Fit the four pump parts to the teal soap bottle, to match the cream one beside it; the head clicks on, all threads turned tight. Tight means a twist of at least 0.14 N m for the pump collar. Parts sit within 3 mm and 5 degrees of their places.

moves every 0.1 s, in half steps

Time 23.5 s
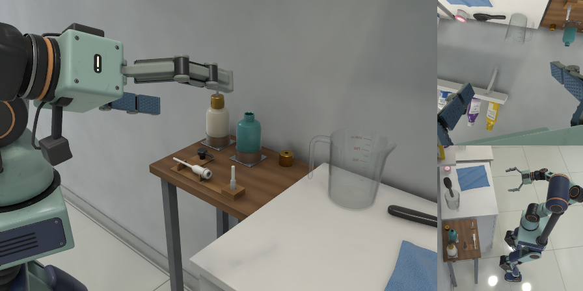C527 R491547378574537556433543560138e366485371

R500500500500500500460
R502508510496496505460
R503520526489488510460
R508538550482476516460
R512552569474464523460
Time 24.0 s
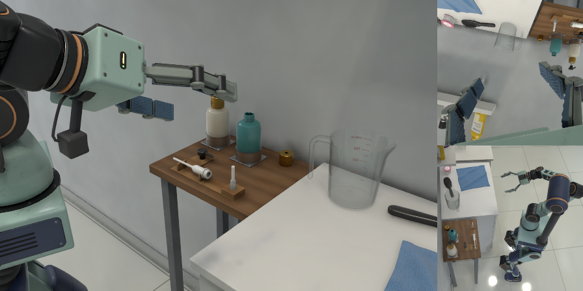C527 R492553386562550561422542546101e373481372

R512564583469458528460
R511570589470454530460
R510568588474454528460
R509564584478458523474
R506562582482460520500
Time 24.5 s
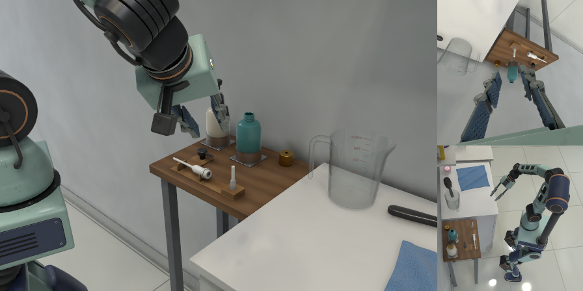C527 R495571410518577562403525498038e409468383

R506554571487464518500
R506552567491466515500e618512626
R507558574491466515500
R506564582492462516500
R507568589495460515500
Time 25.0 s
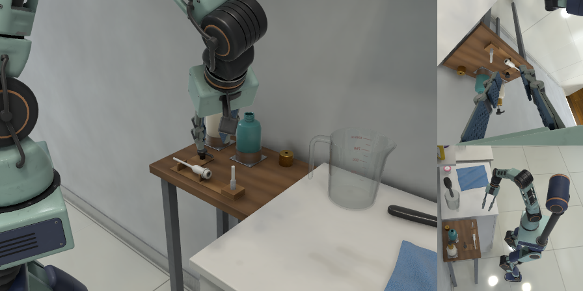C527 R497588432484583554408507462038e442473416

R509570590496462514500
R508566587499464511500
R507568589505466509500
R509566586506470507500
R508562583506472505500
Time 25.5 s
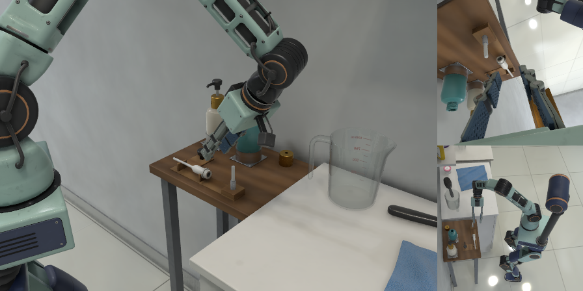C527 R499607456458579545426498433038e463491437

R505550569507478503500
R505536546508486502500
R503518526e512522517
hold
R502498501501500498500
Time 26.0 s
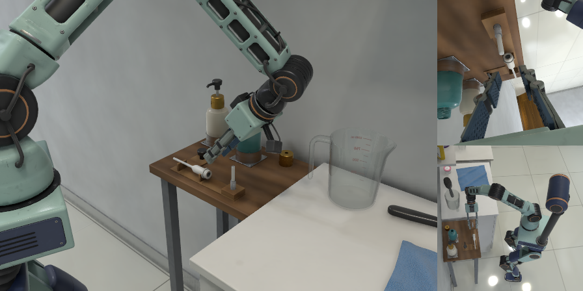C527 R499614465452577543432500426038e469500444

R501500498
hold
R496514503
R492536507
R489554510
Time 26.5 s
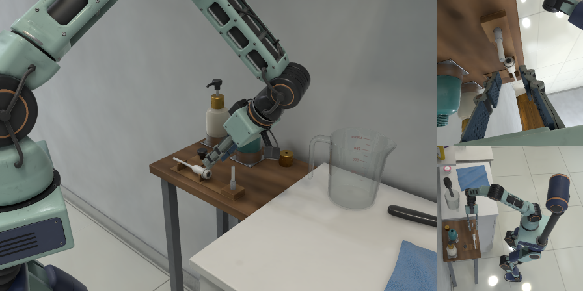C527 R498619466452576543433500426038e470502445

R487564514
R488556512
R491540509
R494520504
hold
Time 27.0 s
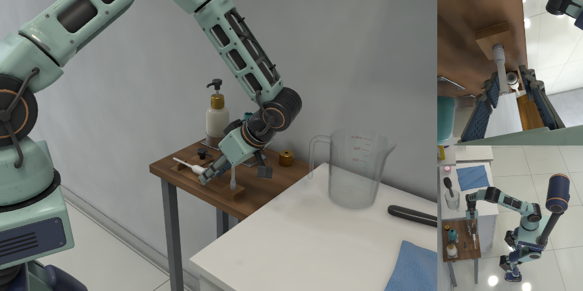C527 R496630468452576543433500426038e473509447

R500500500
hold
R502500501500500500476
hold
R500500500
hold
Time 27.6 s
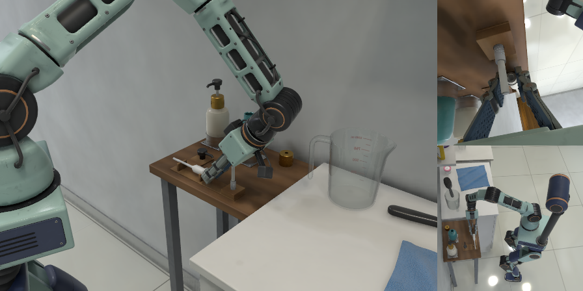C527 R496630469452577543433500426021e473509447

hold
hold
hold
R500488500500500500490
R500472500
R500452500501498498500e476470495
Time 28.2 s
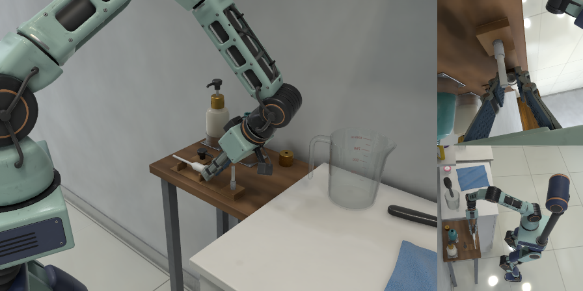C527 R496627469453577543433500426020e472507447

R501436503504496495500e468458492
R504434506510488487500
R509446509517480477500
R512456512523474469500
R513458515527468462500
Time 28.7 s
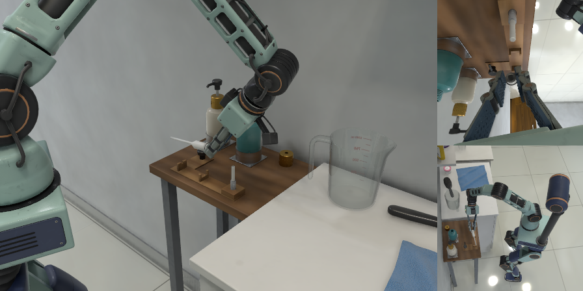C527 R498612471460578547445521419020e464494442

R515458516527466457500
R515458516525466456500
R515458516525466456500
R517460517523466456500
R518460519521466455500e467472476
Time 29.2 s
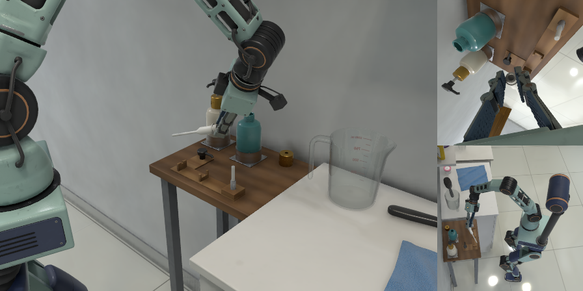C527 R502600475476580556490555417020e455483432

R516462518518466456500
R514462518517468455500
R517458517516468452500
R517458517514468451500
R516460518513466449500
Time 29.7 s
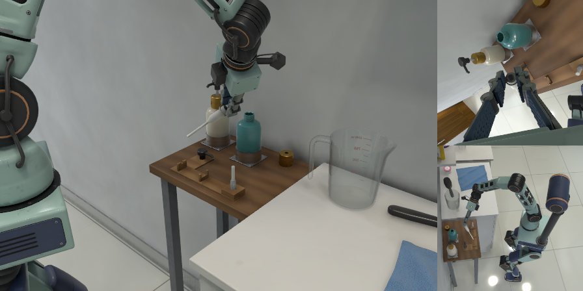C527 R506589480493577563541560431020e447477425

R516460518510466450500
R517460517509470451500
R516460518508470449500
R515460516507470448500
R515460516504470449500
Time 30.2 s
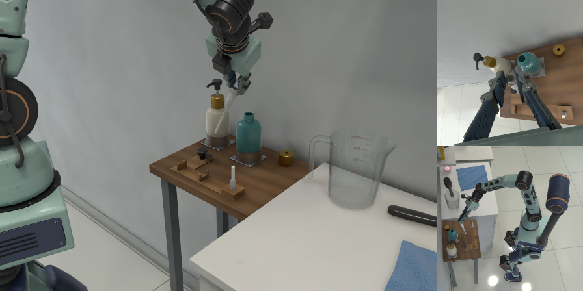C527 R511578485509571570583533455020e439472418

R517460517504472449500
R516458518502476457500
R516458518501482465500
R513466515501490478500
R509478509500496491500
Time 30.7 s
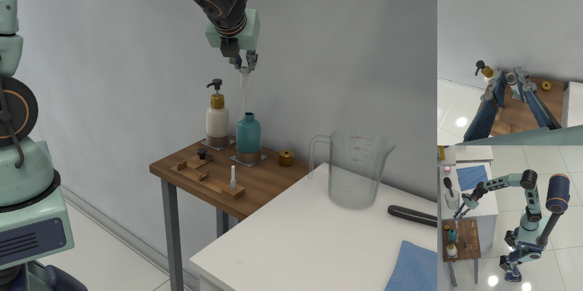C527 R515567489520565574596501473020e435470413

R504488506
hold
hold
R505500518
R510500536
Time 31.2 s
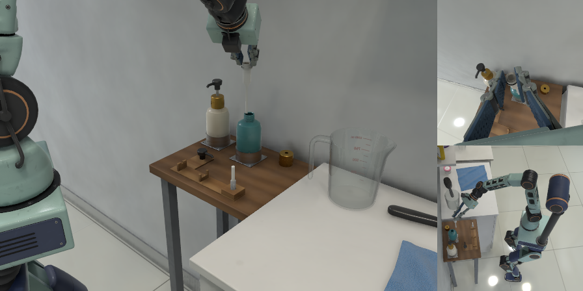C527 R516565491520565574597500474020e435470414

R514506542
R512512536
R508528521
R502546510500500500500e521514530
R501566503
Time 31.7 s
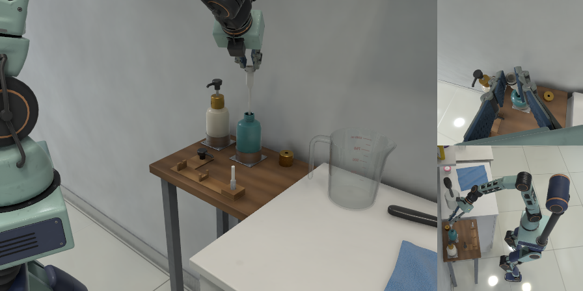C527 R518572499520565573597500474020e440473421

R500580500
R501572498
R501558498
R498550499
R500546500
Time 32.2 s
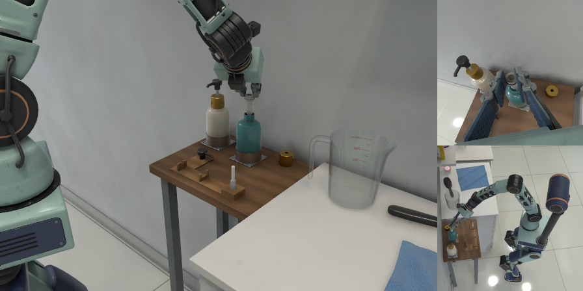C527 R518590499520565573597500474020e449479429

R500540500
R500536500
R500526500
R500516500
hold
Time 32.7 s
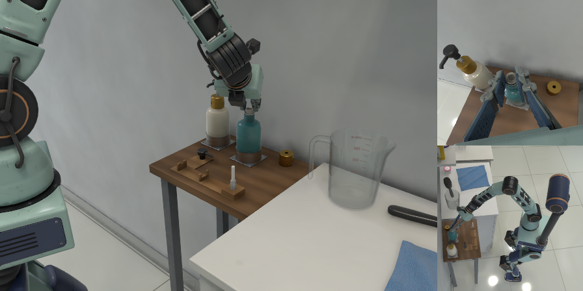C527 R518598499520565573597500474020e454483433

R500502500
hold
hold
R500500500500500500513
hold
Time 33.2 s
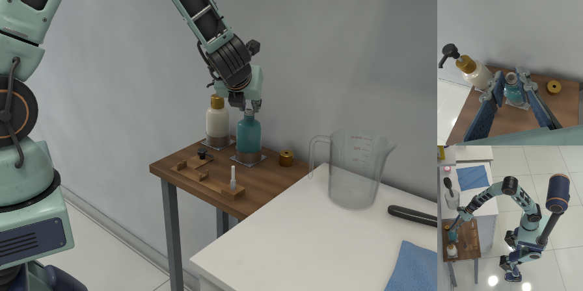C527 R518599499520565573597500474028e454483433

hold
hold
R498494495
R495480482
R491472467499502502500
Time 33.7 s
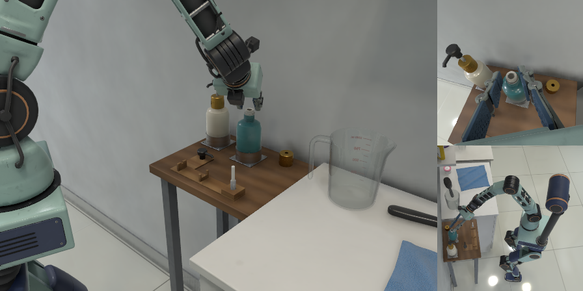C527 R517596497520565573597500474034e452481431

R486476454
R484488440494504504500
R481506427486510507500
R475518417480516510500
R472524409477520511500
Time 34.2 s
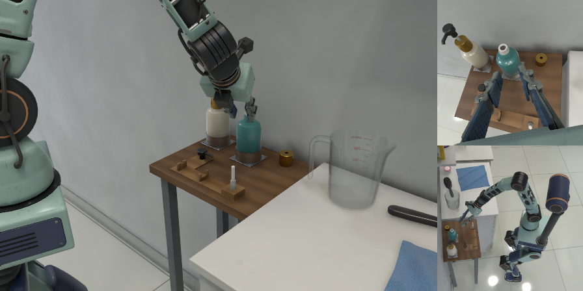C527 R512596477523574563593502464034e445475422

R472524405477520511500
R472526408476520509500
R475530417479520508500
R479536435483516508500
R489542457487512505500
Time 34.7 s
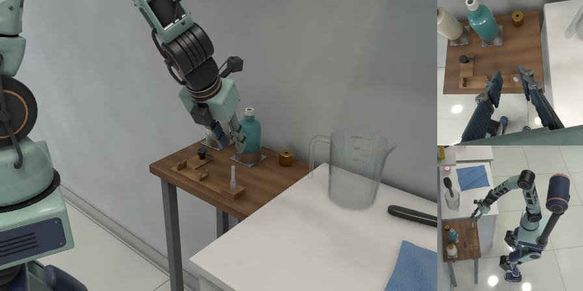C527 R505604456526585545586501448033e438471416

R495544478
R496532489
R499514497
hold
hold
R500500500
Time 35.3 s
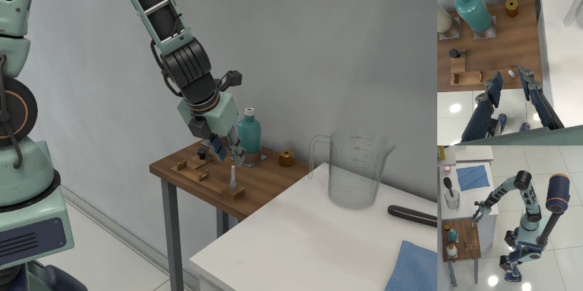C527 R505609454527586543585500447034e442473419

R501508503500500500492
R503520508
R507530514
R508536515e526522539
R507532512e522522537
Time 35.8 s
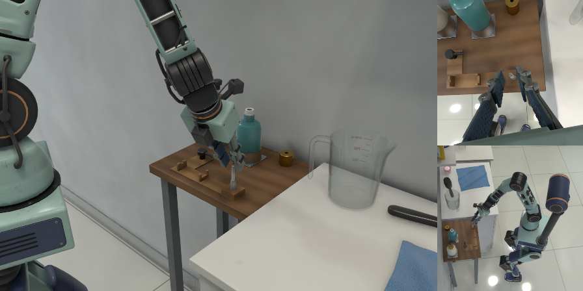C527 R506615456526587543585500447026e447477424

R504524511e519516526
R504514506
hold
hold
hold
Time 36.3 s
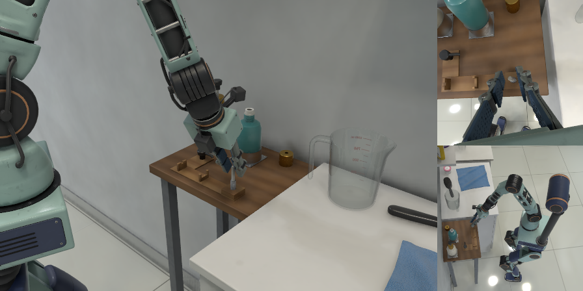C527 R507619458526586543585500447026e450479428

R500500500500500500474
hold
hold
hold
hold
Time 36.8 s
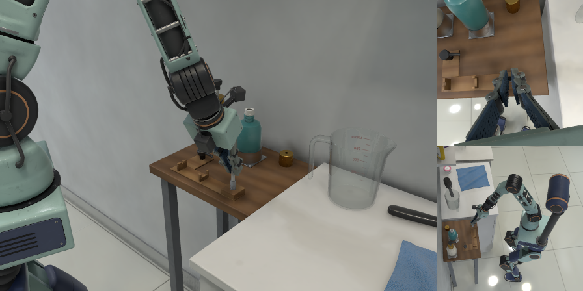C527 R507619458526586543585500447007e450479428

hold
R500492500
R500476500
R498456499
R498440499
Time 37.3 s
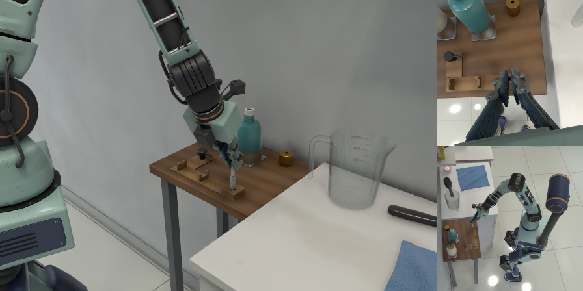C527 R507614458527586543585500447006e446476424

R502430510500496500500
R506428525499490502500
R512430545497486501500
R520434567497484501500
R523440583500482500500
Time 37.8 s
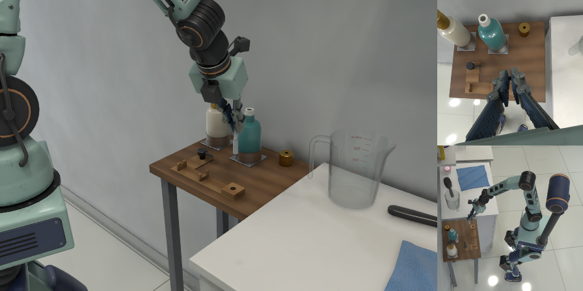C527 R510594467522587544589500455006e435471417

R525446589502480501500
R526448591502480501500
R526452596503480499500
R524470591503486499500
R521490578503492499500e520522547
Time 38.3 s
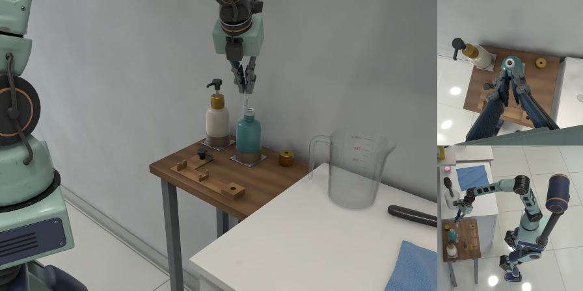C527 R517581493514587547596500472006e439475427

R514502560503494499500e514520540
R510506536
R506504516
hold
hold
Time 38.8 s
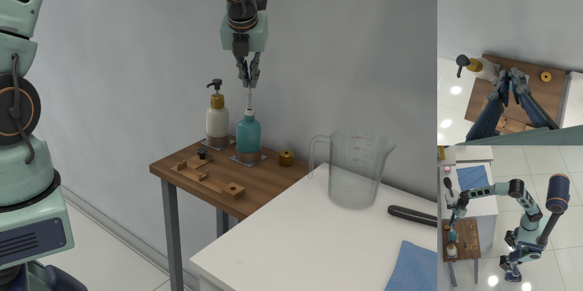C527 R519582502513587548597500474006e442478434

hold
hold
R502506501
R502512501498500499500
R502518501
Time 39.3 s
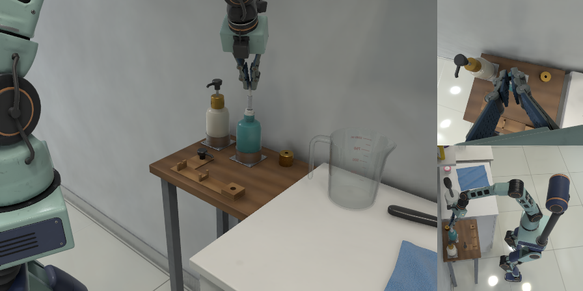C527 R519584502513587548597500474006e442478434

R499520502
R500532500
R500542500
R500538500
R499526497
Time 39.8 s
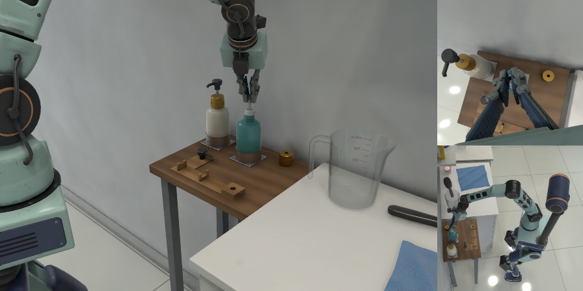C527 R519593502513587548597500474006e445481437

R501512498
hold
hold
R500502500500500500540
R500502500500500500540
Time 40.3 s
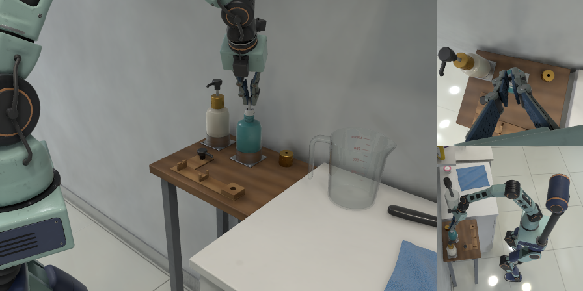C527 R519594502513587548597500474012e446481437

R500500500500500500540
R500498500500500500534
hold
hold
R500498500
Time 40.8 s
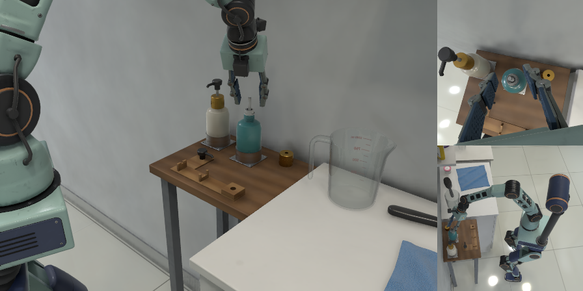C527 R519594502513587548597500474052e446481437

R497480492
R497462483
R498456475501500498500
R505462469503500499500
R519484460504500500500
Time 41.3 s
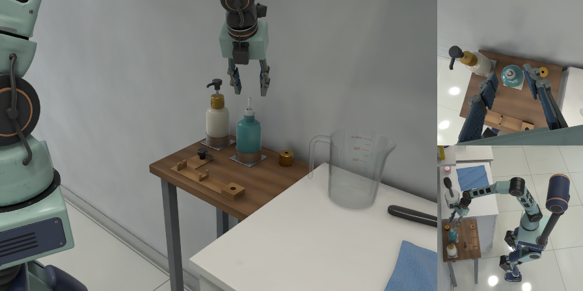C527 R520585496514586549597499474052e442477431

R534510452507498499500
R545536455512498497500
R552556465515498496500e562528500
R557576478517498497500e579546510
R558588494518498495500
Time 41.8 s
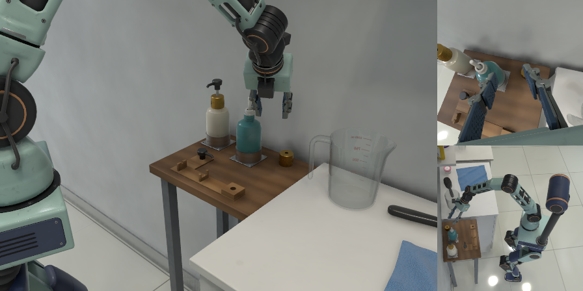C527 R533599486515579560597500476052e457483430

R555596501518498495500
R544592505515498496500
R525578503511500496500
R510556502
R501526503
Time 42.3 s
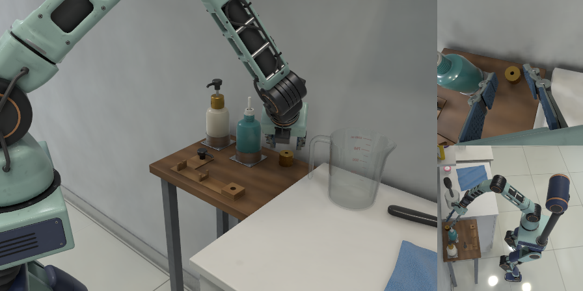C527 R541620487516572568597500477052e476499430

R499508502
hold
hold
R504514506
R505528513
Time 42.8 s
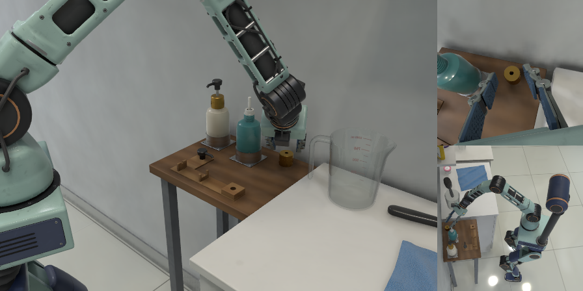C527 R541622488516572567597500477052e477501431

R505540518
R507538519
R504530515
R501522512
R502510505
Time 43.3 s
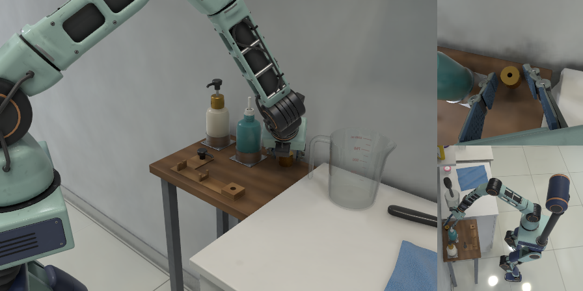C527 R542630492516572567597500477052e482508434

hold
hold
hold
R500500500500500500476
hold
hold
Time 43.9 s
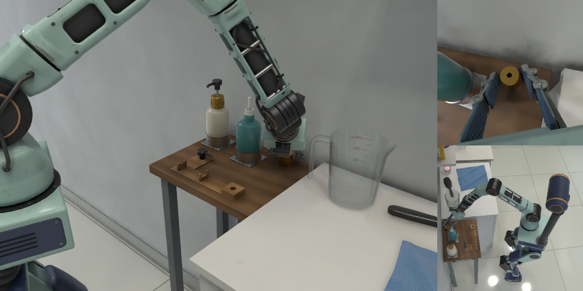C527 R543630492516572567597500477039e482508434

hold
hold
hold
R500492500
R500478500500500500490
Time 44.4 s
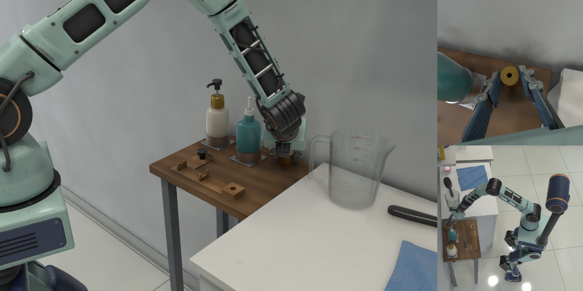C527 R543630492516572567597500477035e481508434

R500458500
R498436499e470460499
R498418499
R499404502500500500500
R499400502
